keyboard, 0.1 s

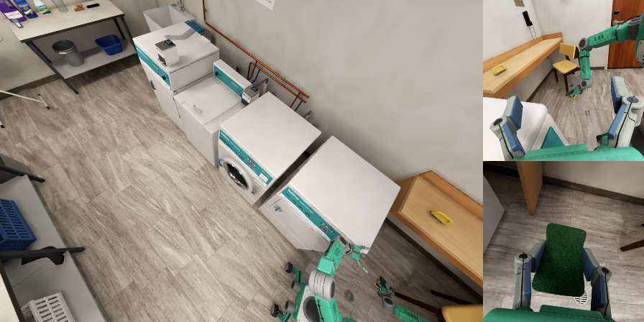R 1441 1630 -357, 57 64 52, 67 0 -74, 53. L 922 1095 -122, 89 15 -44, -44 -1 -90, 116. Base. Camera 2276, 10 90 43, 99 -11 0

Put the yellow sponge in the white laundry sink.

R> x1 B -22 20 0.9
